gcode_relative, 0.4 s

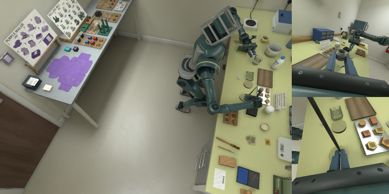R 436 -254 870, 1 70 -71, 100 0 1, 5. L 401 85 975, 43 -90 -6, -90 -43 0, 24. Base. Camera -57 -1132 2184, -22 42 -88, 94 32 -8

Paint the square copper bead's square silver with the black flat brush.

T1 G91 G1 X-22.3 Y0.8 Z1.0 A0.0 B0.0 C0.0 S0.5
T2 G91 G1 X0.0 Y0.0 Z0.0 A0.0 B0.0 C0.0 S0.1
